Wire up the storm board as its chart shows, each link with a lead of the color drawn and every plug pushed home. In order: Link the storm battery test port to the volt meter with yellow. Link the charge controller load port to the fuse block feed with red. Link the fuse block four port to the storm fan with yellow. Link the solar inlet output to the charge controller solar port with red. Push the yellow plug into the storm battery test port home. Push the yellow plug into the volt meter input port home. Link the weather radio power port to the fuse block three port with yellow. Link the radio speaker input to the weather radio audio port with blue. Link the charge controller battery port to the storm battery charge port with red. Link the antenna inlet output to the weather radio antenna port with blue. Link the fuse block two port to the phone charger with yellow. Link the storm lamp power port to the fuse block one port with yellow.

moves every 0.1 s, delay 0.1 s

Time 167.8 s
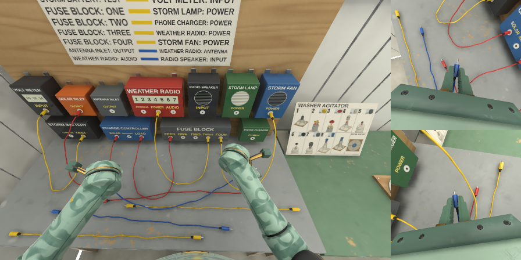C548 R555642325549582529550500413011e564616249 L424632310454582534559500581012e411612238 E500547

R480485510500484500500 L534472531500518500500e518501535
R479485510500483500500 L534472531500518499500e518499536
R480484511500483500500 L534472532500519499500
R480484510500484501500 L534472532500519500500
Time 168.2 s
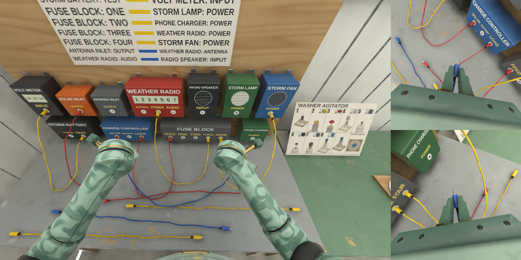C548 R546635329541582540570500428011e566615254 L438620324465582545579500562012e419612254 E500547

R480485510500484501500 L534472531500518500500
R480485510500484500500 L534473531501518499500e509485536
R480485510500484500500 L532478532501519499500e497479537
R480484511500484500500 L529485533501519500500
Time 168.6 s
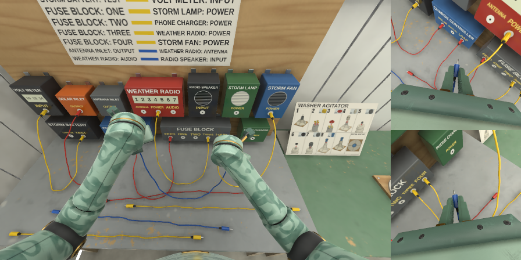C548 R538629334530582549585500447011e566613259 L453609338478582553593500538012e424606269 E500547

R479485510500484500500 L527494535500518500500
R480485510500484501500e505492517 L524500536500518499500
R482486509500485501500 L520504533501517499500
R485488508500488500500 L516506528502514499500
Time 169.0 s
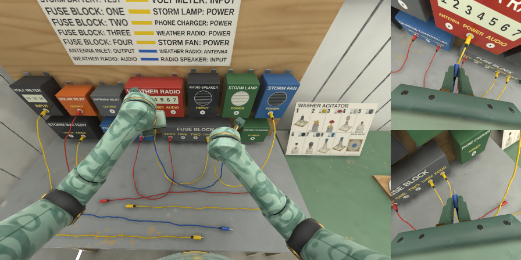C548 R529622338518582555595500469011e568610266 L464607353492582556599501512012e421597281 E500547

R489491505500491500500 L511505520501510499500
R493494503500494500500 L506504513501507499500
L503502506
hold
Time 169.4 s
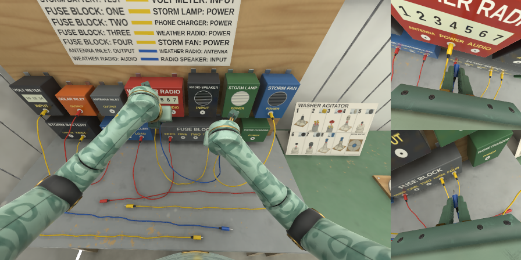C548 R525619340511582556598500480011e568608269 L469609361501581558600500498012e420594284 E500547

hold
hold
hold
hold
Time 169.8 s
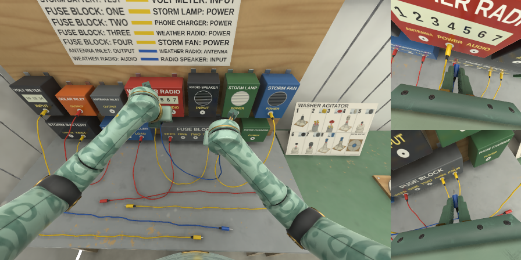C548 R525619340511582556598500480011e568608269 L469609361501581558600500498012e420594284 E500547

hold
hold
L504500501
L509501503
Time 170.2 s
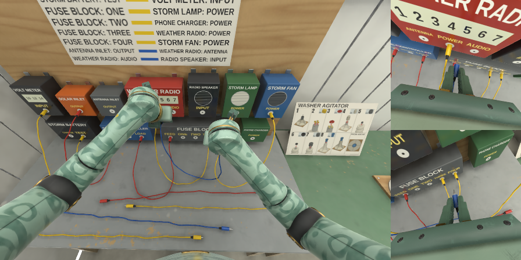C548 R525619340511582556598500480011e568608268 L469609361501581558600500498012e421594284 E500547

L516503506
L520504508
L518503509
L513502509501501500500
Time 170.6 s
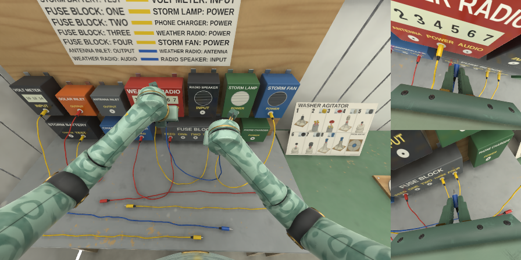C548 R525619340511582556598500480011e568608268 L476610364501581558600500499012e427593287 E500547

L507500509
L502499509
L501499508
L500499508
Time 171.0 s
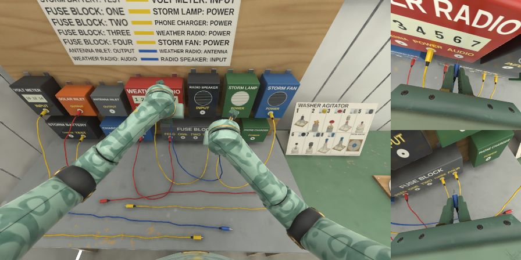C548 R525619340511582556598500480011e568608268 L479611368501581559600500498012e429591289 E500547

L500499508500500500500
L500500508
L500500510
L500500510
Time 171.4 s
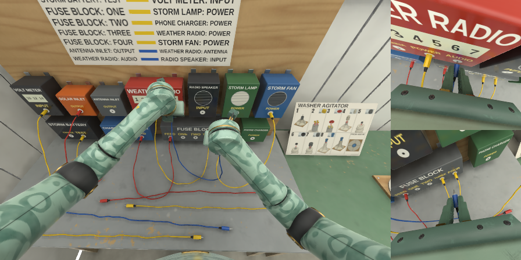C548 R525619341511582556598500480011e568608269 L479611371501581558600500498012e431590291 E500547

L500500510
L500500509
hold
hold
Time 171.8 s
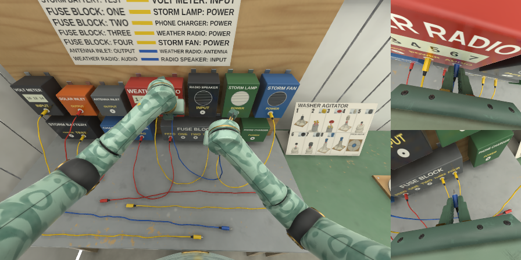C547 R525619341511582556598500480011e568608269 L479611373501582557600500498012e431589292 E500547

L500500502
L500500499
L500500498
hold
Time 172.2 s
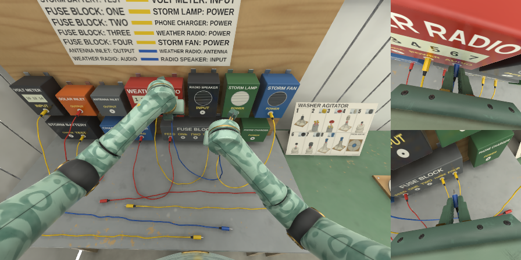C548 R525619340511582556598500480011e568608268 L479611372501581558600500498012e431590290 E500547

hold
L500500499500500500512
hold
hold
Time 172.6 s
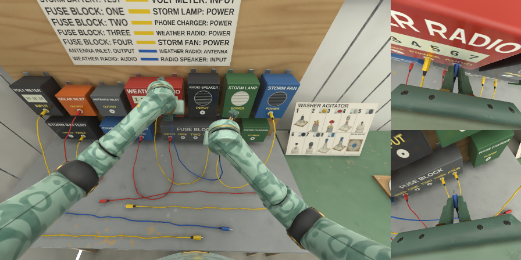C548 R525619340511582556598500480011e568608268 L479611372501581559600500498020e430590290 E500547

hold
L500498498
L500495496
L500491492
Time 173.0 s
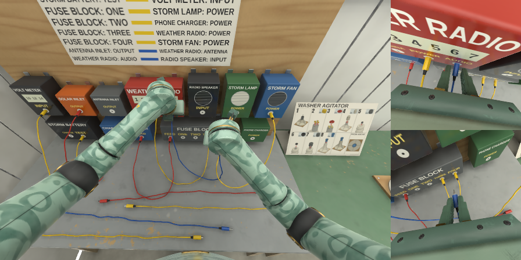C548 R525619340511582556598500480011e568608268 L479610371501581559600500498024e430590290 E500547

R499499500 L500486486e496501498
R498497504500498500500 L499484478
R496494511501497500500 L498484470500499500500
R494490520501495500500 L496491465499498500500
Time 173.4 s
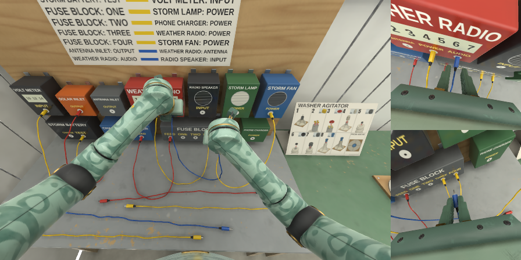C548 R524618343510582557598500482011e568607271 L478604362501581559600500498024e429592288 E500547

R492485529500492500500 L492502463499496500500
R490483532500491500500e502479528 L486516464499494500500
R490484530501492501500 L480528466499492501500
R493488523501493501500 L477535467499490501500e480519468
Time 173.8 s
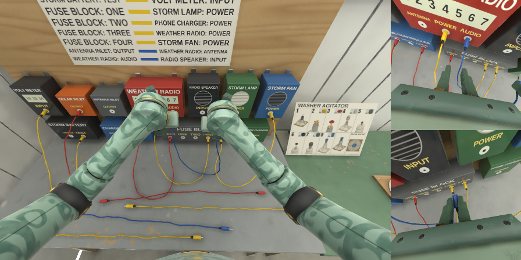C548 R520612355504582558600500494011e568599281 L473609347497581558600500506024e424601277 E500547

R496492514 L477539467499489500500e477516466
R498495507501498500500 L476540468500490500500
L476540468500490500500
L477538470499490500500
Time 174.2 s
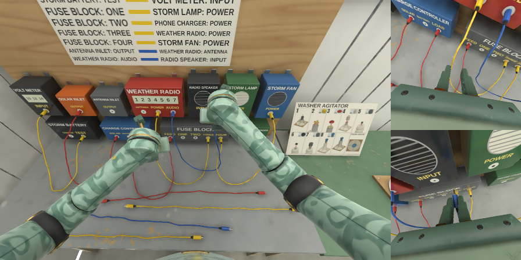C548 R519610360501581559600500498011e568597284 L462626333488581557598499521024e414607262 E500547

L480534473499491500500
L484526479500493501500
L489518485500496501500e489500487
L494510492499498500500e493499495
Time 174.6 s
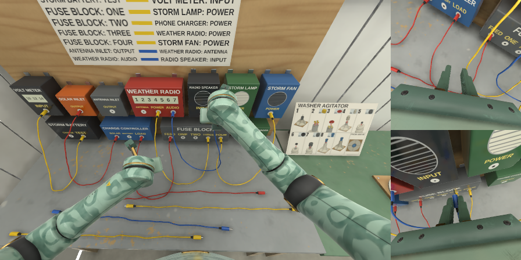C548 R519610360501581559600500498011e568597284 L455638324482582555595500531024e408608252 E500547

hold
L500501499500499500500
L500500499
hold
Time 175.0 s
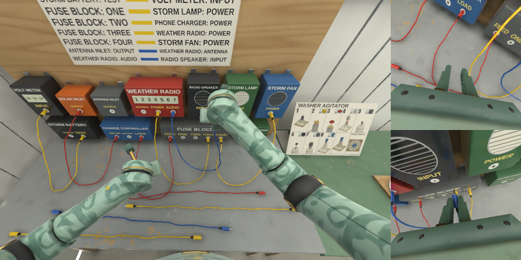C548 R519609360501581559600500498011e568597284 L455639323481582554594500533024e408608252 E500547

R498500501
R494500502
R487501505
R480502508
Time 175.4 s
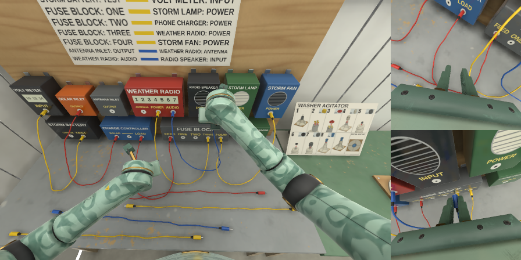C548 R516610361501581559600500498011e566596285 L455639323481582554594500533024e408608252 E500547

R479502509501500500500
R481501510
R487500510501499500500
R495499510
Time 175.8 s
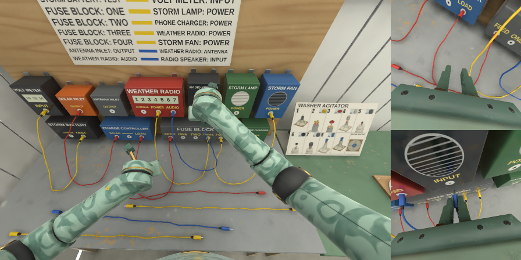C548 R509611365501581559600500498011e560592289 L455639323481582554594500533024e408608252 E500547

R499500509
R500499509
R500499508
R500499508
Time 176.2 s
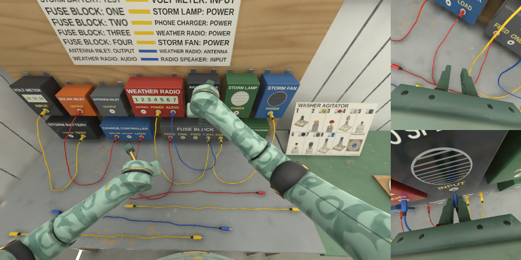C548 R508611369501580559600500498011e559590291 L455639324481582554594500533024e408608252 E500547

R500500510
R500500511
R500500509
R500501509
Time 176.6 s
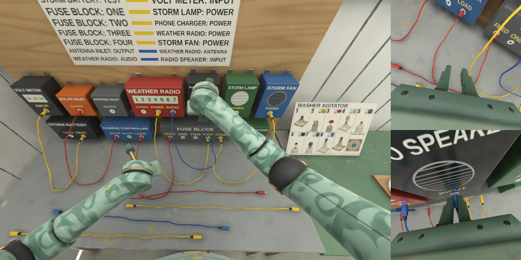C547 R508610372501581559600500498011e558588293 L455639324481582554594500533024e408608252 E500547

R500501508
L500500501
hold
hold
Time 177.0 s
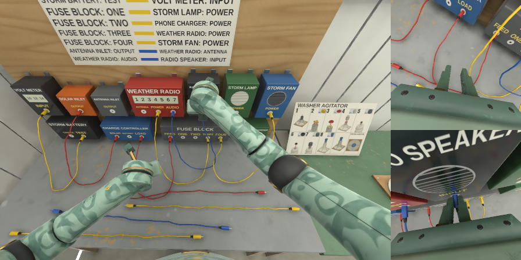C547 R508611373501581559600500498011e558588293 L455639324481582554594500533024e408608252 E500547

R500501502
R500501498
R500500497501500500500
hold
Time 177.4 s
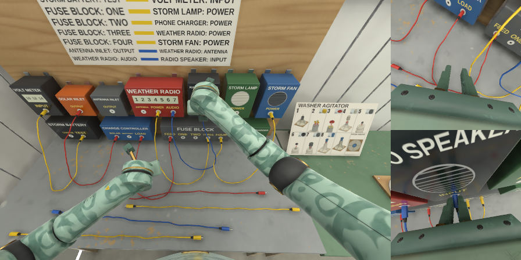C548 R508610371501580560600500498011e558589291 L455639323481582554595500533024e408608251 E500547

hold
hold
R500499499500500500500
hold
hold
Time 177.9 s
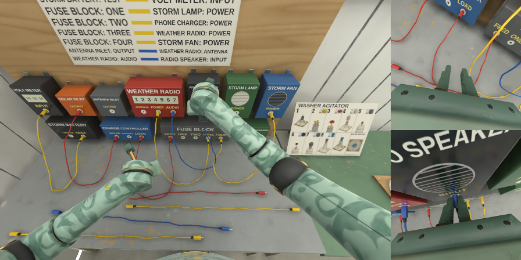C548 R508611372501580560600500498011e558589291 L455639323481582554594500533024e408608251 E500547

hold
R500499499500500500512
hold
hold
hold
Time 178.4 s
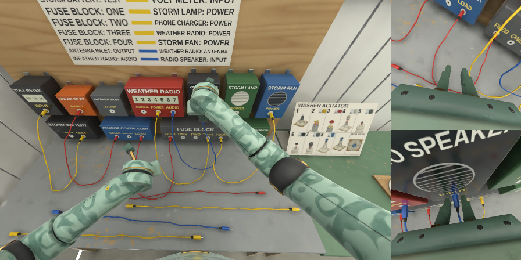C548 R508610372501580560600500498023e558589291 L455639323481582554594500533024e408608252 E500547

hold
R500498497 L499500499500499500500
R501495494 L497501498500497500500
R501491488 L493502496500494500500
R500486483 L489502495500492500500
R500483476499501500500 L486503494500489500500
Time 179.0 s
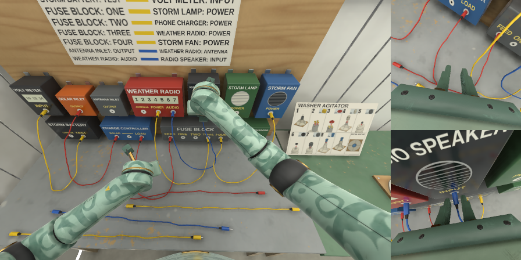C548 R509608368501580560600500498023e558591290 L453640322478582553592500538024e409609249 E500547

R501483470 L484505493500487500500
R505489466500504500500 L483505492500486500500
R511498464500508500500e493521478 L483505492500486500500
R519507466499513499500e494522474 L483505492500486501500e504504492
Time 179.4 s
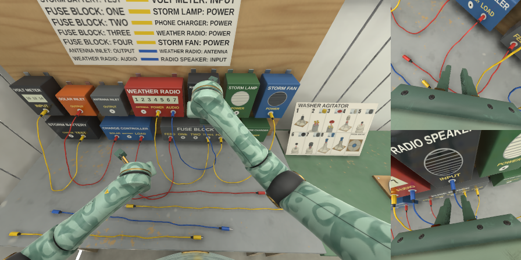C548 R510602355503580560600501495023e556599282 L446642320469582548583500555024e411611245 E500547

R525515469499516499500 L483504493500486501500e504503492
R528520470499518499500 L483504493500487500500e506504491
R530522470499520500500 L483505492500487500500e507505490
R531523470500521500500 L483505492500486500500e508504491
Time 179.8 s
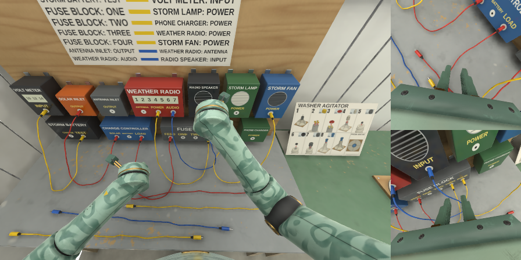C548 R521609342517581557596500472023e555608269 L438644317460582540571500571024e413613241 E500547

R531523471500520499500 L483505493500486500500
R531523471499520499500 L483505493500486501500
R531523470499520500500 L483505493500486501500
R531523470499520500500 L483504492500486500500
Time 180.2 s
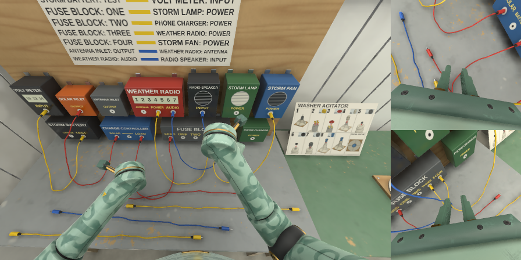C548 R534619330532581549583500445023e556615254 L431646314452582531554500584024e417615238 E500547

R531523471499520499500 L483504492500487500500
R531523471500520499500 L484504493500487500500
R531523470500520500500 L484505493500486500500e505502498
R531523470500520500500 L484505492500486500500e505502498
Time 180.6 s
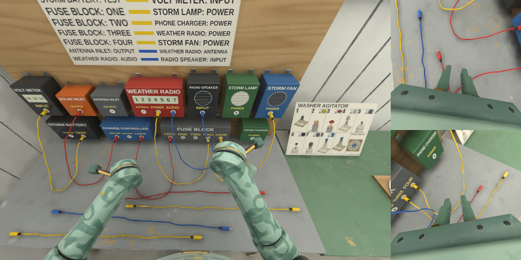C548 R547629317545581537564500423023e558618241 L424649311447582520536500593024e421616236 E500547

R531523471499519500500 L483505492500487501500
R530523473499519500500 L483505492500487501500
R529523475500520500500 L483504493500486500500
R527523484500520500500 L483504493500486500500
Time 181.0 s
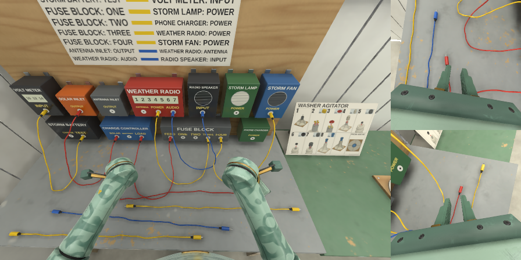C548 R560639306553582522539500408023e559619230 L416651308444582509517500599024e424617235 E500547

R525524496500519500500 L483505493501486500500e514503500
R520524509500517500500 L484505494500488501500
R515522517500515500500 L487504495500490500500
R510516518500511500500 L491502496500492500500e511501502
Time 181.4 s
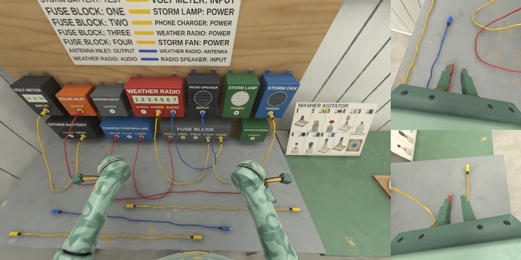C548 R569648304557582509516500401023e559619232 L410653305443582499499500600024e428617235 E500547

R506510514500507500500 L494501497500494500500e512502501
R503505507500504500500 L497500498e507501501
hold
hold
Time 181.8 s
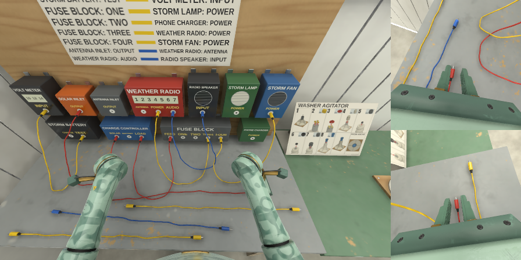C548 R572654310557582501503499400023e557618239 L406653304443582494490500600024e431618236 E500547

hold
hold
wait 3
R499505501 L500505500
R499512501501501500500 L501511500
